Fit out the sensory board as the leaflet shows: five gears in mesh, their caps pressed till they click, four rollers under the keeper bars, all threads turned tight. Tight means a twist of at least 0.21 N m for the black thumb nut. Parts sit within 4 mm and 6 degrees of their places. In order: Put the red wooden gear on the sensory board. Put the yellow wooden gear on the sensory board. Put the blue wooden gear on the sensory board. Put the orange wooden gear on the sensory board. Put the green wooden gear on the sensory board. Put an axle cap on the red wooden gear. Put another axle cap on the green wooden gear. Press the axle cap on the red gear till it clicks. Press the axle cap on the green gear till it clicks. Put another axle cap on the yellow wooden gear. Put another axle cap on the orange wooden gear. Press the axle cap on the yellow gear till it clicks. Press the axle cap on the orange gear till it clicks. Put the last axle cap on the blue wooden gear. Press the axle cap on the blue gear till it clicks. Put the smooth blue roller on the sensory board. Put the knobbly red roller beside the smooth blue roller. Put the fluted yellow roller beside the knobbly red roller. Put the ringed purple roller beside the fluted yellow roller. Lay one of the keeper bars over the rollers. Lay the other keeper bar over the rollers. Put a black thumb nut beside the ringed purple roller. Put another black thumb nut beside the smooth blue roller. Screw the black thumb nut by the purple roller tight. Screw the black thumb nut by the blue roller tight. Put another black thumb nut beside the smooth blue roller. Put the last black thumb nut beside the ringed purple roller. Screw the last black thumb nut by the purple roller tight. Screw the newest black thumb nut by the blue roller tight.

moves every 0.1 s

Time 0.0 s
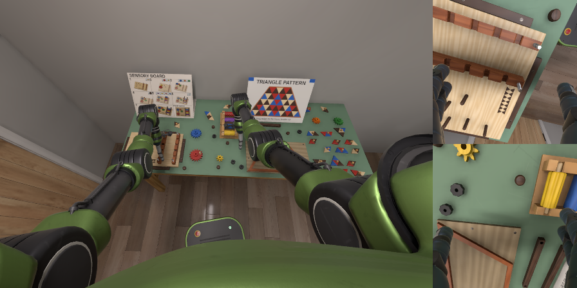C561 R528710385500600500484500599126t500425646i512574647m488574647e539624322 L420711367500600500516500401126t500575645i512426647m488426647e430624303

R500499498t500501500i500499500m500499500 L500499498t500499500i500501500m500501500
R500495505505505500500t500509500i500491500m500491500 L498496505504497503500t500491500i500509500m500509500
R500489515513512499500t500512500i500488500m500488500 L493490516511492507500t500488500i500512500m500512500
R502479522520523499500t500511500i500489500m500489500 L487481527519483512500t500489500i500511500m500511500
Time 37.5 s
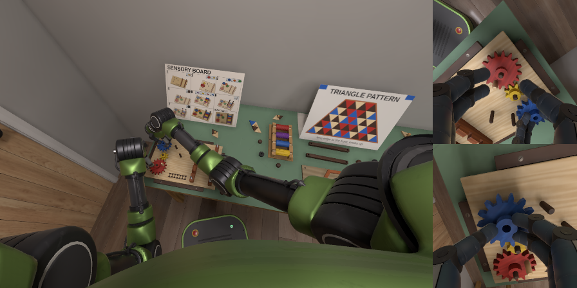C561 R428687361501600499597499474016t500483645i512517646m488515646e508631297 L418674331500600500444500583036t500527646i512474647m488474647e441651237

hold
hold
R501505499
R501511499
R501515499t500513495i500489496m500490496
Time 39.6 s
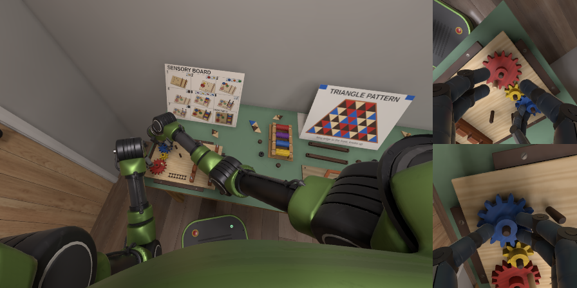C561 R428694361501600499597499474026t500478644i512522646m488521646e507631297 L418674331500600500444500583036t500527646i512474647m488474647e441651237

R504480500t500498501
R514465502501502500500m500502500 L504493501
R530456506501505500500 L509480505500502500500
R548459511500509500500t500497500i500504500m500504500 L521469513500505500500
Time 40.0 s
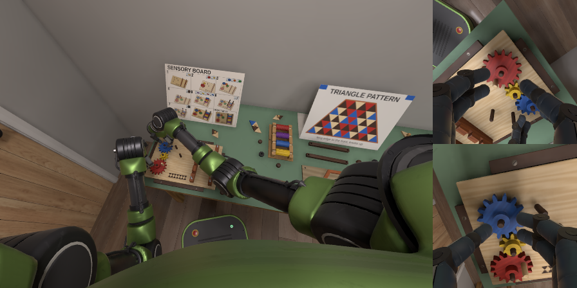C561 R432685361501600500596499472029t500476645i512522646m488522646e510633296 L419672331500600500444500583036t500527646i512474647m488474647e441651238

R563469515500512500500t500497500m500504500 L536463523500508500500
R573482517500514500500 L550468532500510500500
R577490518500516500500 L559476539500512500500
R578494518500517500500 L564486542500514500500
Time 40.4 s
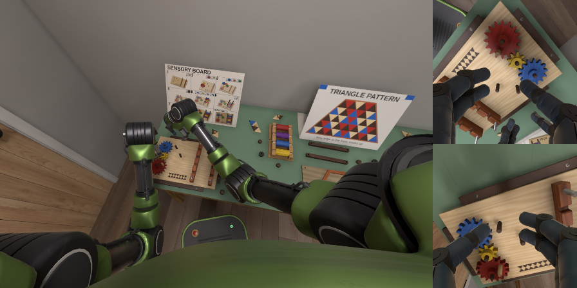C561 R454677367500600500591500458036t500473645i512526646m488526646e522640293 L432662341500600500453500588036t500527646i512474647m488474647e441650251

R578496519500517499500 L567492543500515500500
R578498518500517499500 L567496543500516500500
R578499518500517499500 L567499543500516499500
R577499518500517499500 L566503544501516499500
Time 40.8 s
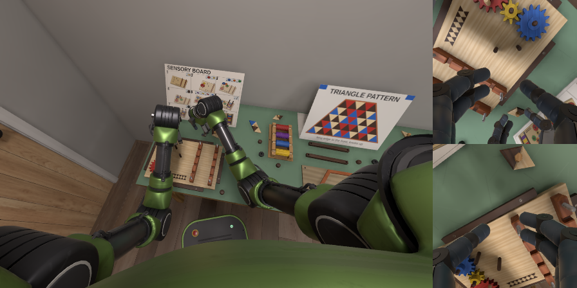C561 R480676373500600500580500441036t500473645i512526646m488526646e533644289 L455660356499600499470500595036t500527646i512474647m488474647e446647266

R577499518500516499500 L566507543501515499500
R576500518500514499500 L562516541501513499500
R574499517501512500500 L556527537501511499500
R566499516501509500500 L545535529501508499500
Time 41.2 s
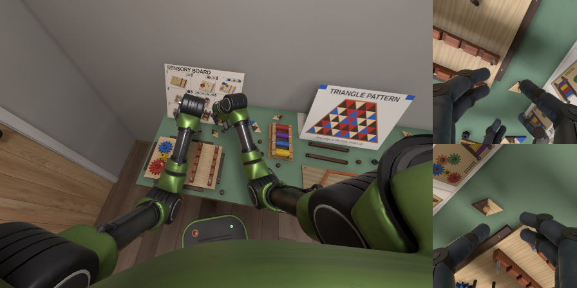C561 R505676380500600500569500428036t500473645i512526646m488526646e541646288 L476664370499600499485501599036t500527646i512474647m488474647e453642277

R555499512 L531538520501505499500
R538499509500503499500 L518532511501503499500
R520499504 L507520505
R507499501
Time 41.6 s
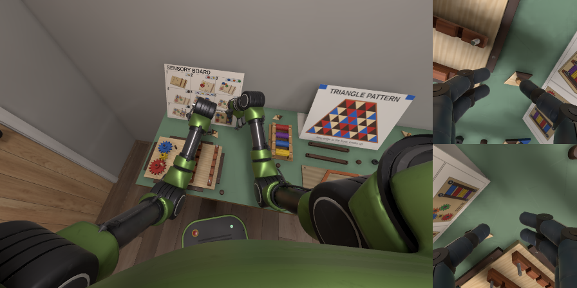C561 R521676384500600500565500424036t500473645i512526646m488526646e544646288 L484675375500600499490501600036t500527646i512474647m488474647e456640280

hold
hold
hold
hold
hold
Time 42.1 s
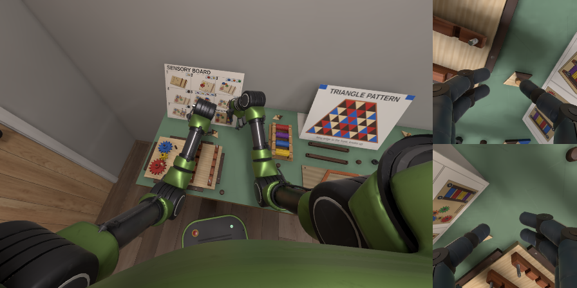C561 R521676384500600500565500424036t500473645i512526646m488526646e545646288 L484676376500600500490500600036t500527646i512474647m488474647e456641279

R499499499
R498499499 L498499498
hold
hold
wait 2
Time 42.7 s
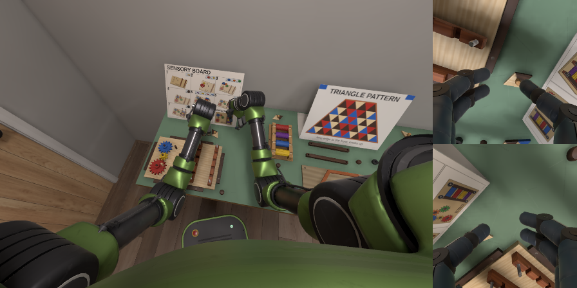C561 R521676384500600500565500424036t500473645i512526646m488526646e545646288 L484676375500600500490500600036t500527646i512474647m488474647e456641279

B500497498
B501491494
B502484490
L502500500 B503477485
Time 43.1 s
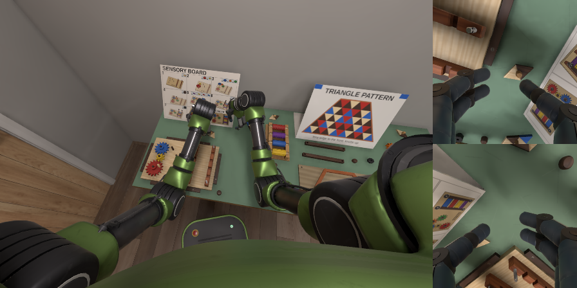C561 R521675384501600500565500424036t500473645i512526646m488526646e545646289 L485676376501600500490500600036t500527646i512474647m488474647e456641279

B504470481
B504463477
B505458474
B505453470
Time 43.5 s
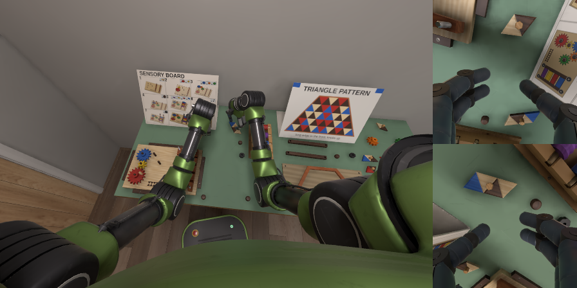C561 R521676384500600500565500424036t500473645i512526646m488526646e542646288 L484676376500600500490500600036t500527646i512474647m488474647e454641278

B506448466
B506443463
B506439461
B506435459
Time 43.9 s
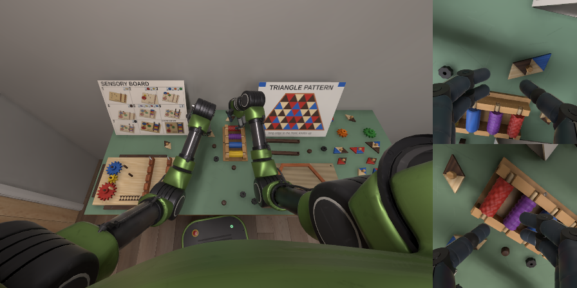C561 R521676384500600500565500424036t500473645i512526646m488526646e541646288 L484676375500600500490500600036t500527646i512474647m488474647e453641277

B506432457
B507430455
B507428454
B507427454
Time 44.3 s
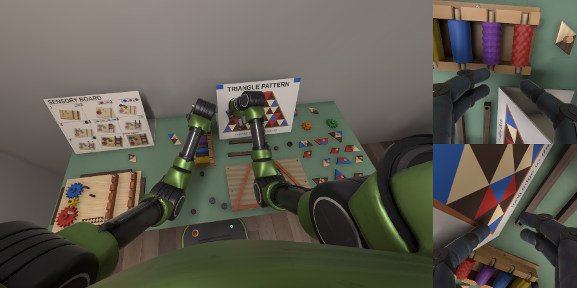C561 R521676384500600500565500424036t500473645i512526646m488526646e540646288 L484676375500600500490500600036t500527646i512474647m488474647e452641277

B506427454
B506428453
B507428454
B507430455
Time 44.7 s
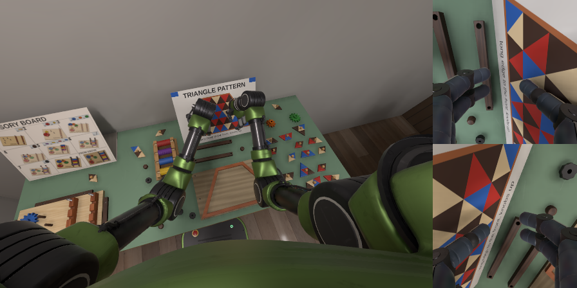C561 R521676384500600500565500424036t500473645i512526646m488526646e540646288 L484676375500600500490500600036t500527646i512474647m488474647e451641277

B507432457
B506435458
B506439461
B505443464
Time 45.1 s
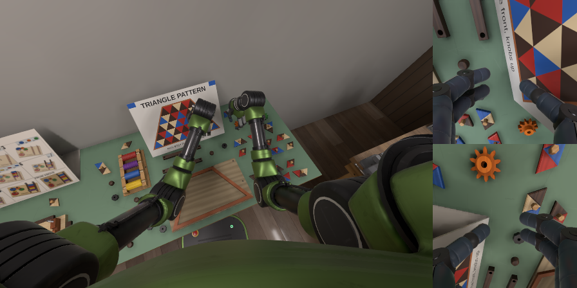C561 R520676383500600500565500424036t500473645i512526646m488526646e540646288 L484676375500600500490500600036t500527646i512474647m488474647e452641277

B505448467
B505453469
B505458473
B505464477
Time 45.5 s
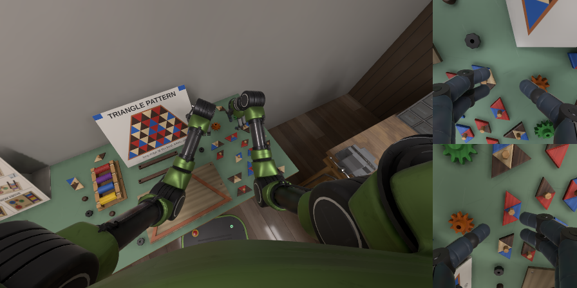C561 R520676384500600500565500424036t500473645i512526646m488526646e542646288 L484676375500600500490500600036t500527646i512474647m488474647e453641278

B504470481
B503477485
B502484490
B501491494
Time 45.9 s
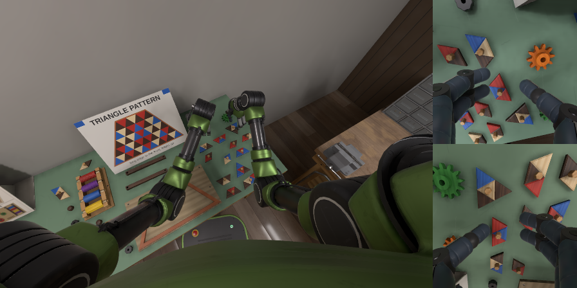C561 R520676384500600500565500424036t500473645i512526646m488526646e543646288 L483676375500600500490500600036t500527646i512474647m488474647e454641279

hold
hold
hold
hold
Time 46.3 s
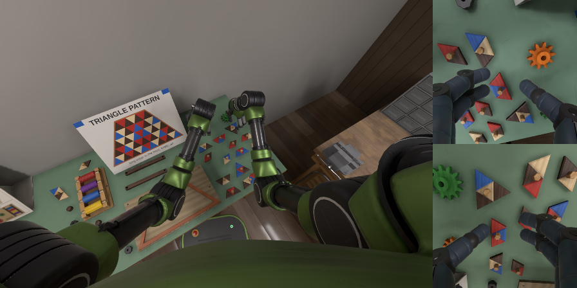C561 R521676384500600500565500424036t500473645i512526646m488526646e545646289 L484676376500600500490500600036t500527646i512474647m488474647e456641279

hold
R498499511500501500500 L498505509
R494499523500503500500 L494510520
R488499541500505500500 L489517534
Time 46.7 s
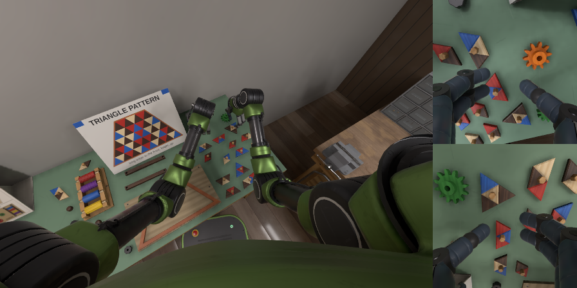C561 R520676389500600500563500423036t500473645i512526646m488526646e544645292 L483678380500600500490500600036t500527646i512474647m488474647e456640282

R485501552500507500500 L487520541
R484504558500508500500 L487520540
R486508556501509500500 L490517533
R489512546501507500500 L493510520
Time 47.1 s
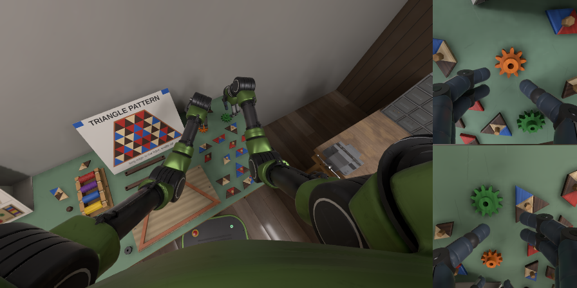C561 R515678407500600499556499417036t500473645i512526646m488526646e540636306 L479685392500600499490501600036t500527646i512474647m488474647e457634291

R492515533
R495511518501502500500 L499500501
R497506507
hold
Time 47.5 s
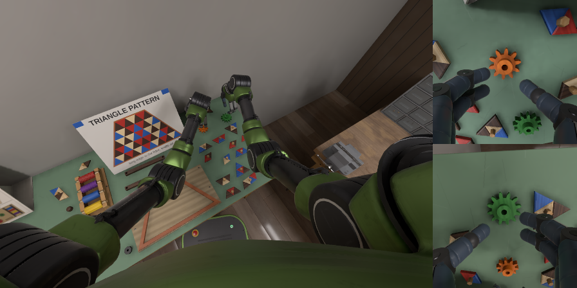C561 R513682414500600499554499416036t500473645i512526646m488526646e539631314 L479686394500600500490500600036t500527646i512474647m488474647e456632293

hold
hold
L497511500
L496523500
L495530499
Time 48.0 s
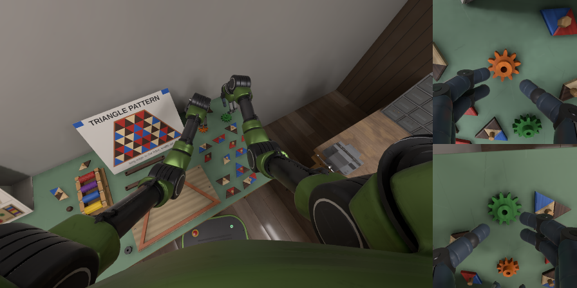C561 R513682414500600500554500416036t500473645i512526646m488526646e539631314 L478689394500600500490500600036t500527646i512474647m488474647e456632293

L497528499t500495500i500505500m500504500
L498521499t500494500i500511500m500511500
L499515499i500506500m500507500
L500508499t500494500i500506500m500505500
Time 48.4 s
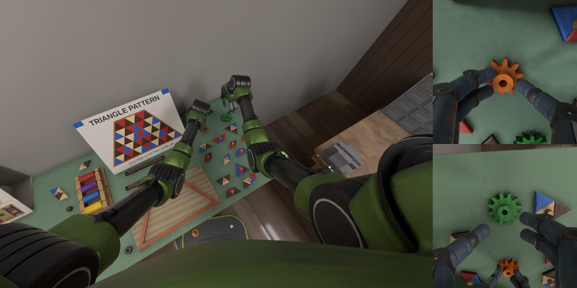C561 R513682414500600500554500416036t500473645i512526646m488526646e539631314 L478697394500600500490500600024t500522646i512481647m488481647e456632293

Lt500499500i500502500
Lt500494498i500506498m500505498
Lt500487495i500511496m500511496
Lt500482493i500515495m500515495
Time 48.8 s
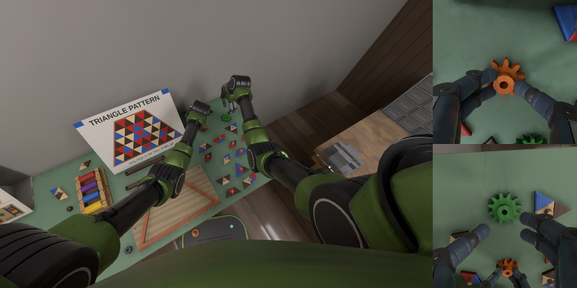C561 R513682414500600500554500416036t500473645i512526646m488526646e539631314 L478698394500600500490500600017t500518645i512484646m488484646e456632294

Lt500487495i500511496m500511497
L499495498i500511496m500509497
L499488498
L499478499t500489496
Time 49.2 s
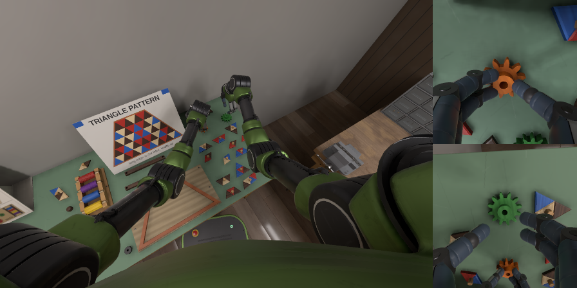C561 R513682414500600500554500416036t500473645i512526646m488526646e539631314 L478697394500600500490500600015t500517645i512485646m488485646e456632293

L500469499
L500464499
L500465499
L500475499
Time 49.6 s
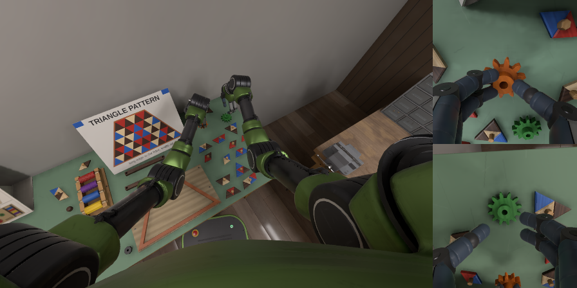C561 R513682414500600500554500416036t500473645i512526646m488526646e539631314 L478686394500600500490500600015t500517645i512485646m488485646e456633293

hold
Li500510497m500508497
hold
hold
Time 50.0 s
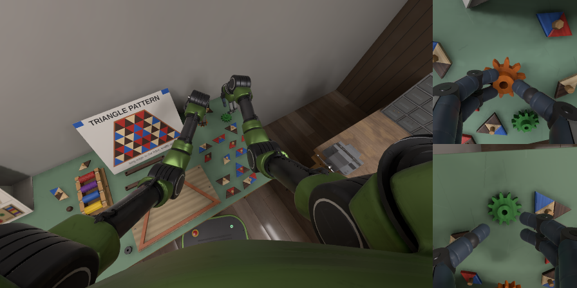C561 R513682414500600500554500416036t500473645i512526646m488526646e539631314 L478683394500600500490500600015t500517645i512485646m488485646e456632293

R498515499 Lt500490496
R497530499
R497539499
R497536499501500501500t500503500i500497500m500496500
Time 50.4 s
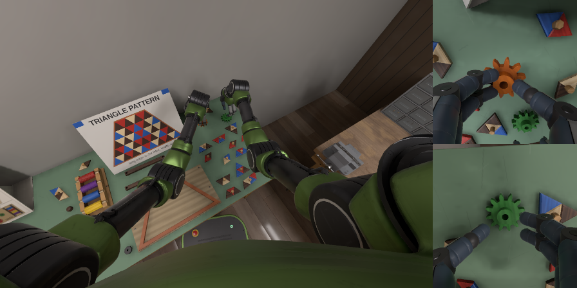C561 R513690414500600499554499416036t500473645i512526646m488526646e538631314 L478683394500600500490500600015t500517645i512485646m488485646e456632293

R498528499t500511500i500489500m500489500
R499520499t500506499i500496500m500496500
R500510499t500501500
Rt500504500i500496500m500496500
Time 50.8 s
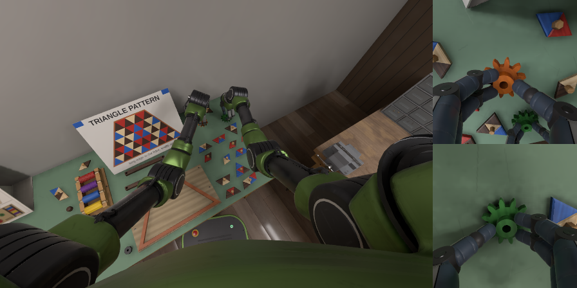C561 R512698414499600500554500416024t500480645i512520646m488520646e538630315 L478683394500600500490500600015t500517645i512485646m488485646e456632293

Rt500508498i500493498m500493498
Rt500518494i500486496m500486496
Rt500522490i500484494m500482493
Rt500519491i500486495m500483494
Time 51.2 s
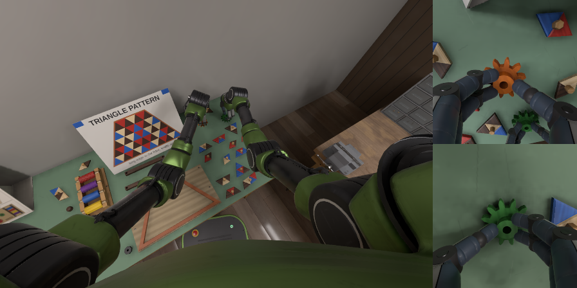C561 R512698414499600500554501416016t500484644i512516645m488517646e538630315 L478683394500600500490500600015t500517645i512485646m488485646e456632293

R500495499i500486495m500483494
R500489499t500517493
R500478499t500516493m500484494
R499469499i500486495m500485494
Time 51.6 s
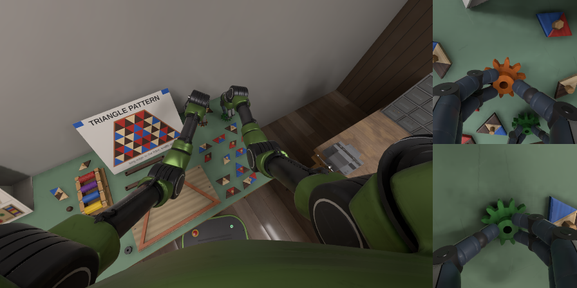C561 R512695414499600500554501416015t500485644i512516646m488517646e538631314 L478683394500600500490500600015t500517645i512485646m488485646e456632293

R499463498t500515494i500487495
R500465498m500486495
R500475498t500514494
hold
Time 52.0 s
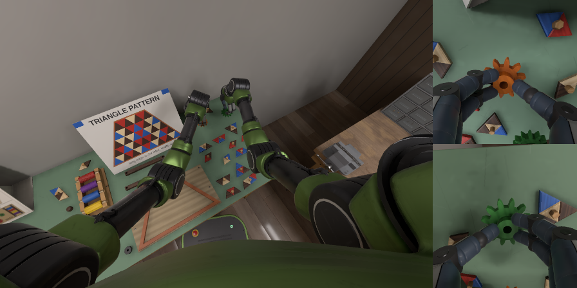C561 R512684414499600501554501416015t500485644i512516646m488517646e538631314 L478683394500600500490500600015t500517645i512485646m488485646e456632293

R500495499
Ri500488496
Rt500514495
hold
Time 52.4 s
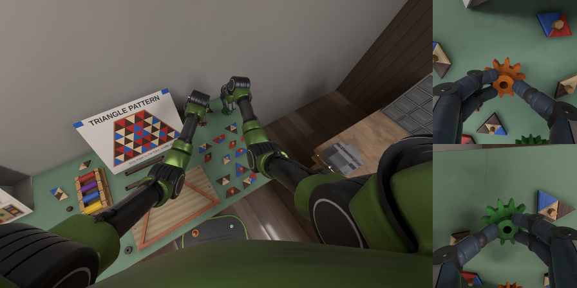C561 R512683414499600500554501416015t500485644i512516646m488517646e538631314 L478683394500600500490500600015t500517645i512485646m488485646e456632293

L505493498501495495500
L514483497503487485500
L523473496504476474500
Rt500513495i500489496m500488496 L530467495503468464500
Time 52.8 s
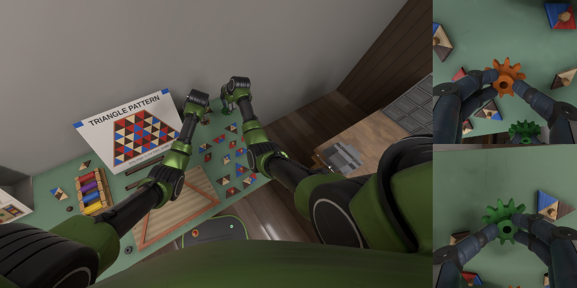C561 R512683414499600500554501416015t500484644i512516646m488516646e538631314 L482679394514599503478500598015t500517645i512485646m488485646e455634291

L532464493500464459500
Rt500512495i500490496 L530465492497462457500
L525467492494462457500
L520469493492461457500
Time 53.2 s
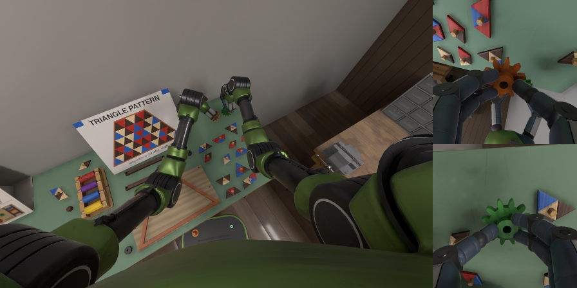C561 R512683414499600500554501416015t500484644i512516646m488517646e538631314 L493667392554582517443521579015t500517645i512485646m488485646e453637286

L514470495489461457500
L508471496487460458500
L501473497485460459500
L495476498484459460500
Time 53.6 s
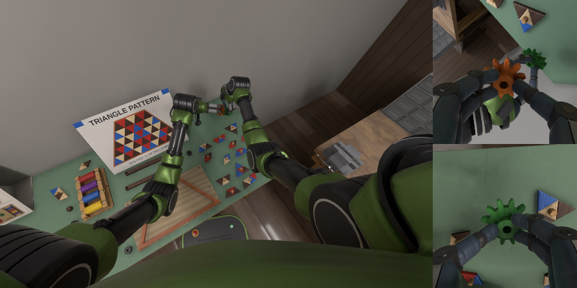C561 R512683414499600500554501416015t500484644i512516646m488517646e538631314 L498657391575553539434561543015t500517645i512485646m488485646e450641280

L488480499482459461500
L482484500481459463500
R499493495 L476488499479459464500
R497482490500499499500 L470493497478459465500
